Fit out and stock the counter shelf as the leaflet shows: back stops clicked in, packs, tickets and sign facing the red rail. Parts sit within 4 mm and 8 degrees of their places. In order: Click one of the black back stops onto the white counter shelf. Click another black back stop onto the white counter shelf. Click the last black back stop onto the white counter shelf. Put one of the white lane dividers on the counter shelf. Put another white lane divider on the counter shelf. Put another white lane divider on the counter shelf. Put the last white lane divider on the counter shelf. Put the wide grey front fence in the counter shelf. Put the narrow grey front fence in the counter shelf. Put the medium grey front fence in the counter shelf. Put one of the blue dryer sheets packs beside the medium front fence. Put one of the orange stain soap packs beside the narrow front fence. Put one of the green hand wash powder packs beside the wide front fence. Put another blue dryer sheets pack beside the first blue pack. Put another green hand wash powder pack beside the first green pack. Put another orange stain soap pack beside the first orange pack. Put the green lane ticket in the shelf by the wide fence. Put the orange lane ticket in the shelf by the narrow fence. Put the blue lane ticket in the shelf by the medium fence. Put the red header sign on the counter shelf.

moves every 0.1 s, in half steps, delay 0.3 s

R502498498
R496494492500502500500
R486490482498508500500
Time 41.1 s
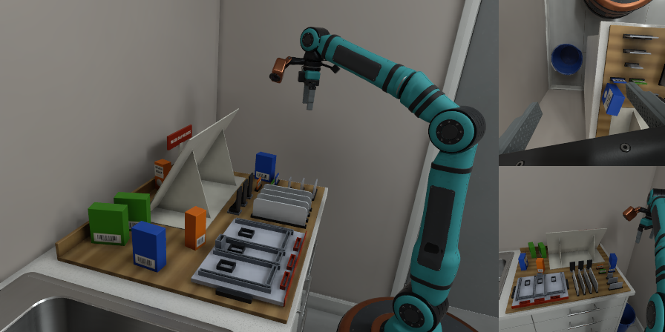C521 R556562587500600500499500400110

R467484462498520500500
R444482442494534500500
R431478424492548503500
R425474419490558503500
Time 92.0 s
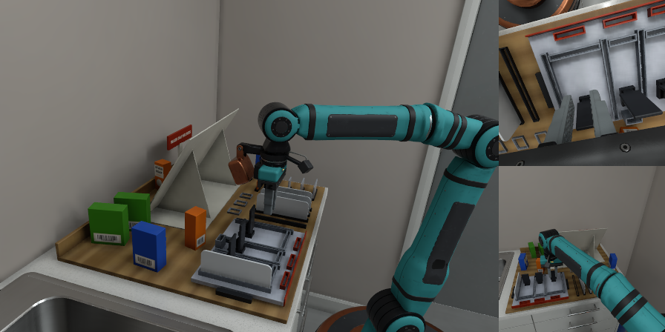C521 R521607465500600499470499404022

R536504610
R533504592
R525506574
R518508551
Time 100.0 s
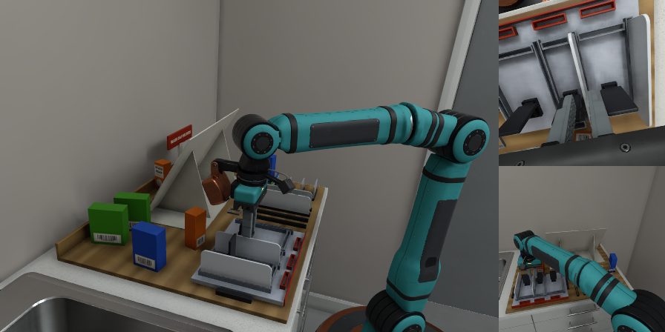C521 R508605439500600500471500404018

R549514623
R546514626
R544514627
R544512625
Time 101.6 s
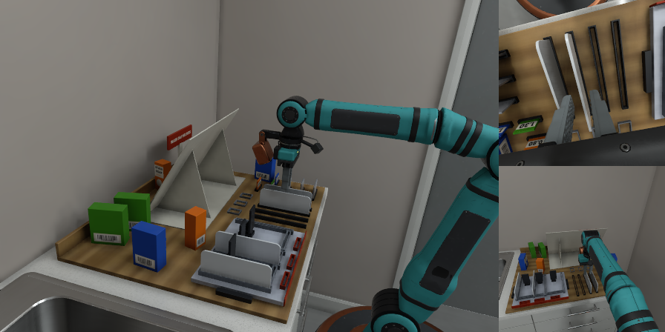C521 R534610507500600500471500404022

R504528499
R501544498500502500500
R502550499
R502542499
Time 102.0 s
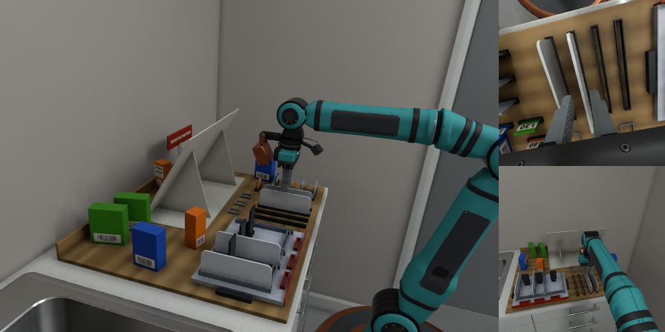C521 R535613507501600500471500404022

R502528499501500502500
R502512499
hold
hold
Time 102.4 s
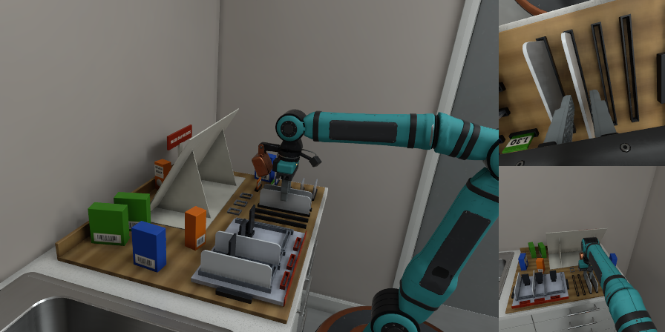C521 R534621507500600500471500404022

R502498499500500500478
hold
hold
hold
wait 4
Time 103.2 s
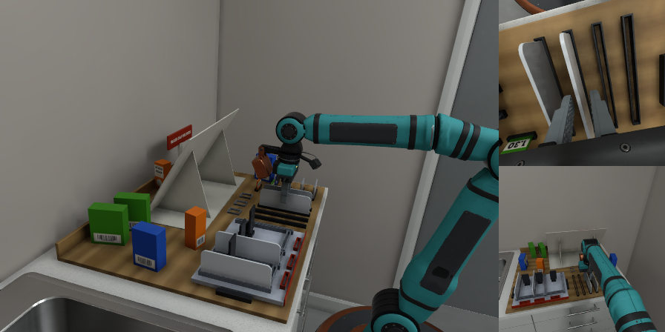C521 R534622507500600500471500404020

hold
hold
hold
hold
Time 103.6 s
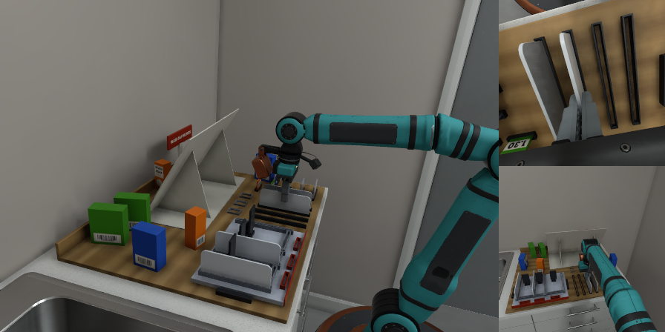C521 R534622507500600500471500404003

R502484499
R501466496
R494442479
R484430455
R469430426
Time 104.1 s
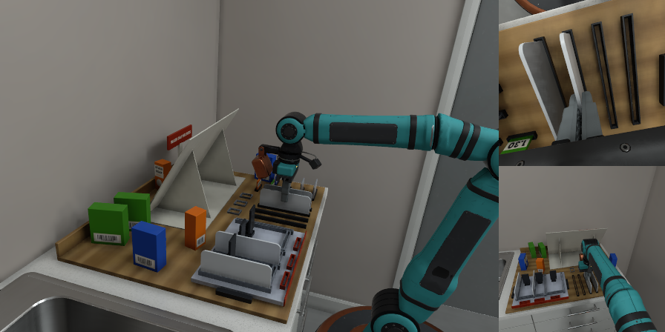C521 R534619507500600500471500404003

R460438404
R453442393
R449440394
R447438397
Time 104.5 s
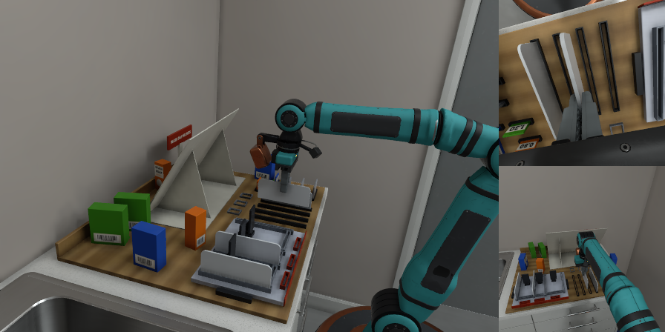C521 R530608497500600501471501404003

R447438395
R450444392
R455456388
R462488390
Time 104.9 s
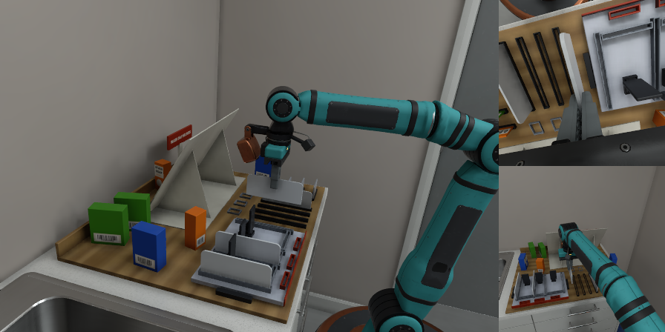C521 R521597478500600501471501404003

R471524398
R482562422
R491584449
R496586474
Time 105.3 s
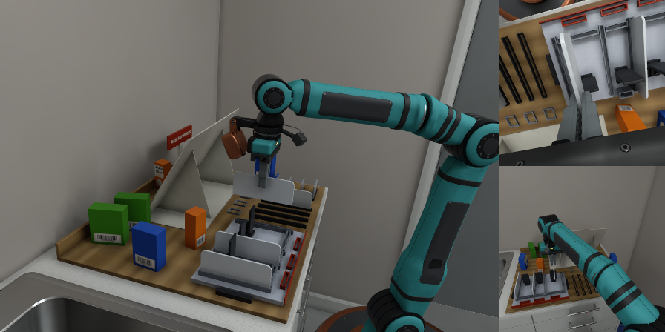C521 R512591457500600501471501404003

R498574488
R501550498
R502532499
R502514501
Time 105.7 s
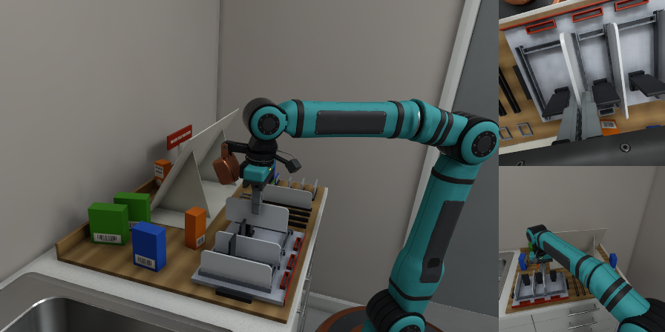C521 R510606448500600500471500404003

hold
hold
hold
R502506501
